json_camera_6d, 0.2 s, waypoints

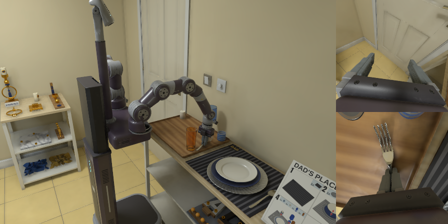R 245 209 1649, -7 89 45, 78 33 -53, 7. L -389 -100 2043, 39 16 91, 90 14 -41, 94. Base. Camera 1674, 0 -92 -40
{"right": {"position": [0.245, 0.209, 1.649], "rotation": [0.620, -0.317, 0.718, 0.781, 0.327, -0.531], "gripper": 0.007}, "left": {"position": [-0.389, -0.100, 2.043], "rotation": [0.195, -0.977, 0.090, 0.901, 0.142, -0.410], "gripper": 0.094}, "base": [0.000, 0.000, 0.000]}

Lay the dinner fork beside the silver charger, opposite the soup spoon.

{"right": {"position": [0.245, 0.185, 1.635], "rotation": [0.624, -0.317, 0.715, 0.779, 0.327, -0.535], "gripper": 0.000}, "left": {"position": [-0.389, -0.100, 2.043], "rotation": [0.194, -0.977, 0.090, 0.901, 0.142, -0.410], "gripper": 0.094}, "base": [0.000, 0.000, 0.000]}
